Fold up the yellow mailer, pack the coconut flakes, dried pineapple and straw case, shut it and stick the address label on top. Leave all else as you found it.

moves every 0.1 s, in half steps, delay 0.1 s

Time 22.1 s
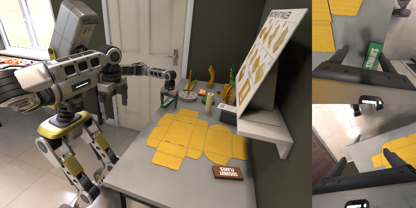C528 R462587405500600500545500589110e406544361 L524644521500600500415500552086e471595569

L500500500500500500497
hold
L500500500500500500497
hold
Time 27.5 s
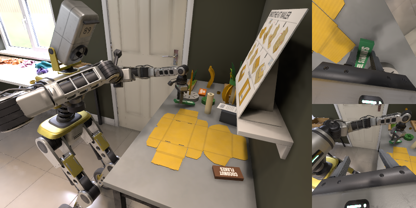C528 R465566451511535593599500488081e405561353 L546635523499600500492500600035e484596553

R538432500566538568496 L546522504502560498500
R543440487563536569500 L530528501500536500500
R545450475563534571496 L512532500500514500500
R548460466565530574500 L502528502
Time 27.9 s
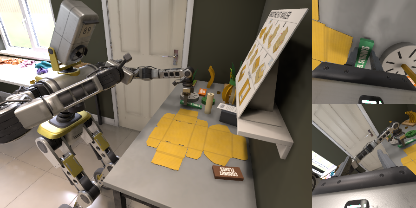C528 R473552450531499595578557475073e403567350 L554640523501600500526500596035e487597548

R552470458565528574496 L500518500
R553484448565526574500 L500508500
R552496444565524574495 L500506500500500502513
R553514440565524574500
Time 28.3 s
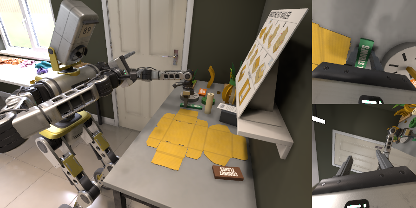C528 R483546442552481583538592497069e402572349 L554643523501600500527500596035e486597548

R549526439565524574496
R541540438567524574500e495554495 Le500500500
R537552437567524574496e494558497 L500492500
R531568438565524574500 L500464500
